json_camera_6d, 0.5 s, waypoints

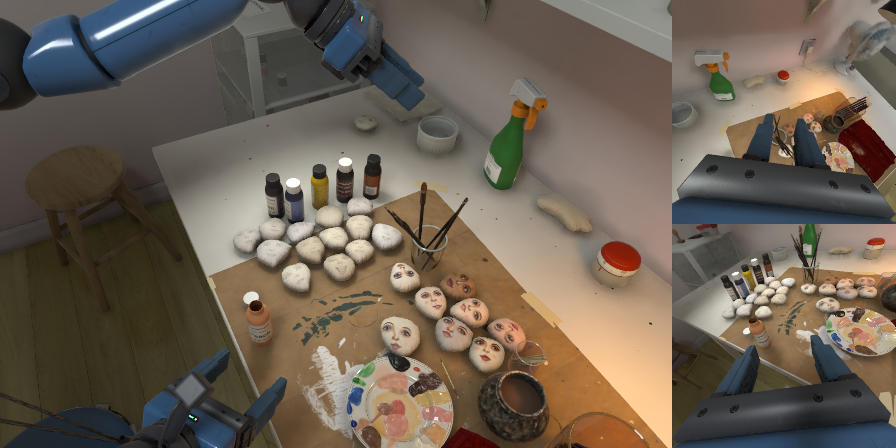R -107 186 556, 39 -25 89, 89 33 -30, 72. L 98 -176 601, 77 51 37, -11 69 -71, 30. Camera 1397, 1 -68 -73
{"right": {"position": [-0.107, 0.186, 0.556], "rotation": [0.218, -0.909, -0.354, 0.894, 0.332, -0.302], "gripper": 0.072}, "left": {"position": [0.098, -0.176, 0.601], "rotation": [0.624, -0.510, -0.592, -0.113, 0.691, -0.714], "gripper": 0.030}}

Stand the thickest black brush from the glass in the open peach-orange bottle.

{"right": {"position": [-0.107, 0.186, 0.556], "rotation": [0.216, -0.909, -0.356, 0.893, 0.331, -0.303], "gripper": 0.072}, "left": {"position": [0.097, -0.094, 0.689], "rotation": [0.623, -0.510, -0.592, -0.113, 0.691, -0.714], "gripper": 0.030}}
